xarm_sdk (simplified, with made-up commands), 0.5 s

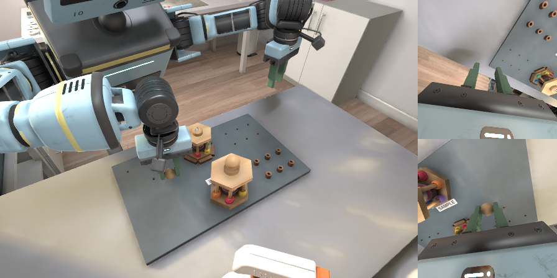R 527 -76 80, 0 0 -100, -35 -94 0, 26. L 487 334 166, -1 0 -100, 14 -99 0, 35. Base. Camera 850 -209 531, -56 44 -71, 62 79 1
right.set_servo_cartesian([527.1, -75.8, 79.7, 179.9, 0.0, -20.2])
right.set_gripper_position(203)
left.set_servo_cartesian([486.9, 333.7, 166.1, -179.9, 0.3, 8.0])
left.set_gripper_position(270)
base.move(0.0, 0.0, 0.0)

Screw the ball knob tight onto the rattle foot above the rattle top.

right.set_servo_cartesian([501.4, -20.7, 106.9, 180.0, 0.0, -20.2])
right.set_gripper_position(1)
left.set_servo_cartesian([487.3, 333.5, 166.4, -180.0, 0.4, 7.9])
base.move(0.0, 0.1, 0.0)
